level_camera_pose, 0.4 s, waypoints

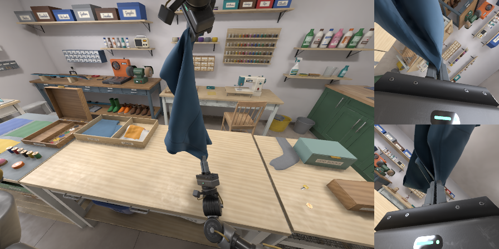R 77 478 402, -16 -64 75, 49 -71 -50, 3. L 13 -6 485, -7 56 83, -43 -77 48, 4. Base. Camera 1571, 0 57 82, 100 0 0
R519619350484436575549429450003 L503498371493556583457423548004 B500500500

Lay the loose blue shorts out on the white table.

R523616350477438575531422445000 L501500371497556583459424550000
